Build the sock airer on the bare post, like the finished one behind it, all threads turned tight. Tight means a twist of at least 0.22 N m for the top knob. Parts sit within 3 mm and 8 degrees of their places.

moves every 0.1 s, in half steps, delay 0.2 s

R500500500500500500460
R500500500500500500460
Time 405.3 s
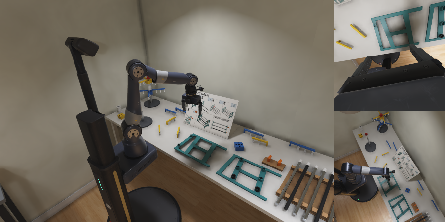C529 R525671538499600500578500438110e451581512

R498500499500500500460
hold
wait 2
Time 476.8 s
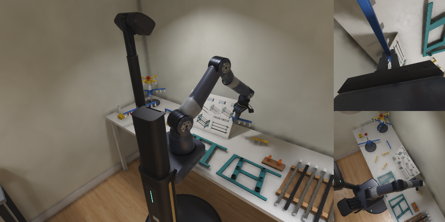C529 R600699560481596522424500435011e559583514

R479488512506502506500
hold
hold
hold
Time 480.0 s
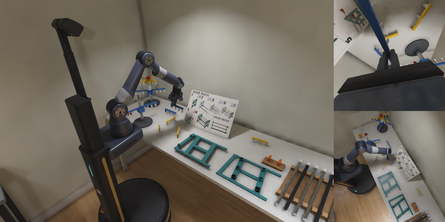C529 R489695620477593529423500437011e452581570

B493540500
B494533501
B496527501
B497519500
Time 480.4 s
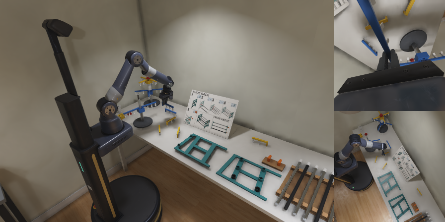C529 R472695629477593529423500437011e436581579

B498512500
hold
hold
hold
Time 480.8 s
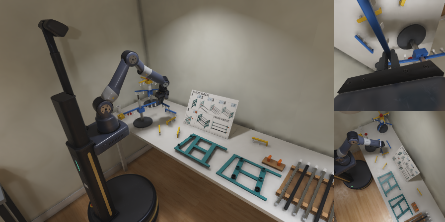C529 R467695632477593529423500437011e430581582

R478496496500502500500
R453492496500504500500
R428488494500506500500
R412486492500506500500
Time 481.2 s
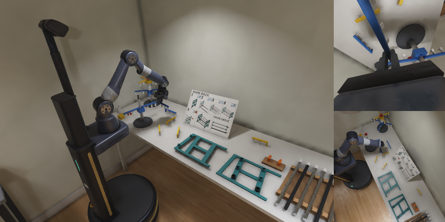C529 R462694632477593529422500438011e428579581

R401484492500506500500
R397486491500508500500
R403490491500508500500
R415496493500506500500
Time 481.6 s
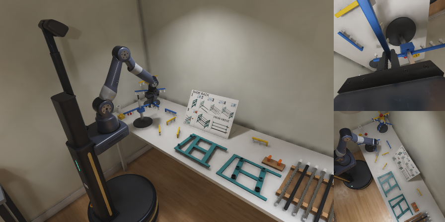C529 R442692630479593530418500442011e415570579

R444514495499504502500
R475528498
R494522498
hold
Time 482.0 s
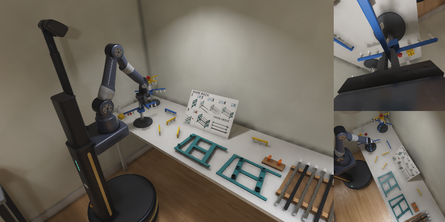C529 R429694630480593530416500445011e409568579

hold
hold
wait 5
R494506498
R492514499
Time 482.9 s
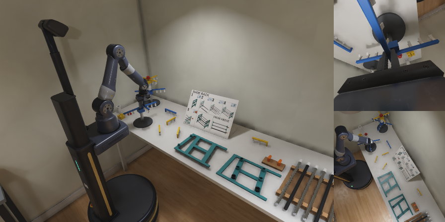C529 R429695630480593530417500445011e410568580

R494518500
R499518497
R499522497
R501526498
